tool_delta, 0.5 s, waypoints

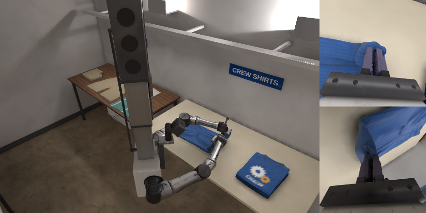R 377 1393 1474, -11 79 60, -70 -50 51, 5. L 520 1391 1622, 48 71 52, 73 0 -68, 7. Base. Camera 1529, -4 55 83, 100 7 0

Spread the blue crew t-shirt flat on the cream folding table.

R504483487501498504499 L495527495497500502498 B500500516
